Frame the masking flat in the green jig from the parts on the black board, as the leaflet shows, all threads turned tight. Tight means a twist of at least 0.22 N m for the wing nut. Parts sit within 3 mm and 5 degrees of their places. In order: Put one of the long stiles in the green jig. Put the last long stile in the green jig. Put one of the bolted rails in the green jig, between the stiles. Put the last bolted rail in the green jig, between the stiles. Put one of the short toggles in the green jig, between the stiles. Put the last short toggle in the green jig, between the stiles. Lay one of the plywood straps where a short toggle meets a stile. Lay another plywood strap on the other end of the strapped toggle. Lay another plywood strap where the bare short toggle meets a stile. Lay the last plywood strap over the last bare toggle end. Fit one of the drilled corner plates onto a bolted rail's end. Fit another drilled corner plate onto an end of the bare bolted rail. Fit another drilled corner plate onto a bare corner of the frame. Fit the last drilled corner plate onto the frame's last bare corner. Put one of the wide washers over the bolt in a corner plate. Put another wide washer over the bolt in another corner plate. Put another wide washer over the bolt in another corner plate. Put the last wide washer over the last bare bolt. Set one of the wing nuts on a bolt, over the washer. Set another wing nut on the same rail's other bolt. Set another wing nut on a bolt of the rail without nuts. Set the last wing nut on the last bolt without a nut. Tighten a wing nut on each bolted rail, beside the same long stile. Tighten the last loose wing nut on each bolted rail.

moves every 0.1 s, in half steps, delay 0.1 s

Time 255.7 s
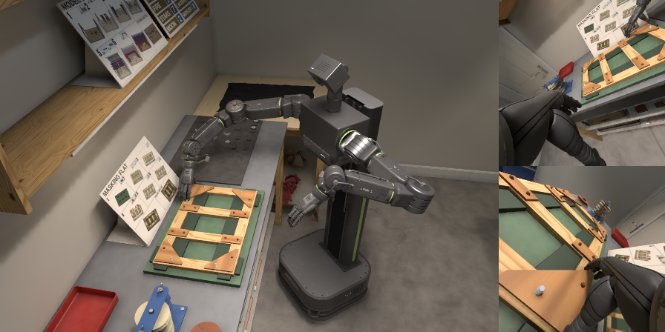C537 R422799604499600500481500402081t512480599i518596599m502602599r489595600l476592582e476736678 L540753510500600500597500523081t513510603i518411604m503410605r489410602l476412586e635728508

Rt500493494i500508494m501506494r500507495l499508493
Rt499494495i500508495m501504496r500507495l499508492
Ri500505497m501502498r500507495l499507493
Rt501499499i500502499r500505496
R502490502
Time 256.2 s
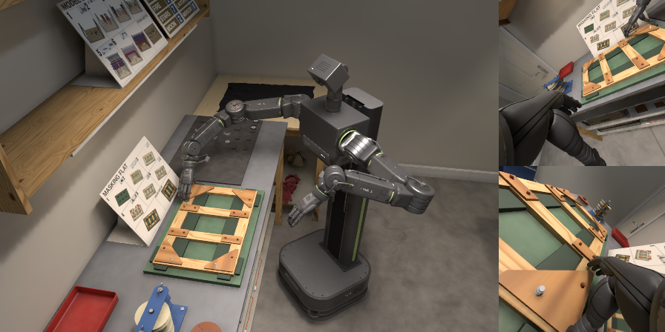C537 R422799604499600501481500402081t511473593i517605594m503607595r489604594l476600576e476736678 L540753510500600500597500523081t513510603i518411604m503410605r489410602l476412586e635728508

R502474502m500499500
R502450502
R502426502e499460510
R500416502e499458508
R502424502498500498500e496462502
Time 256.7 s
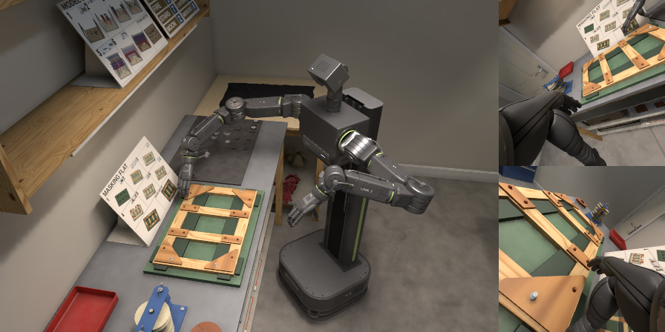C537 R423791604499600501481500402081t513473593i517605594m503606595r489606592l476600576e476733679 L540753510500600500597500523081t513510603i518411604m503410605r489410602l476412586e635728508

R500444502
R502468502
hold
hold
hold
